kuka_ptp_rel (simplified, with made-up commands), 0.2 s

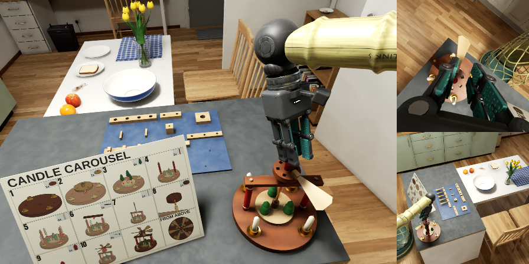R joints 145 64 33 121 114 102 19, 503 -436 290, -42 -20 -89, -41 91 -1, 26. Torso joints 742. Base. Camera 158 -214 698, 73 -3 -69, -8 -100 -4

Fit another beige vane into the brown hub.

PTP_REL {A1 -4.31, A2 -5.85, A3 2.42, A4 -3.51, A5 3.89, A6 -3.57, A7 2.64}
GRIP(25.6)
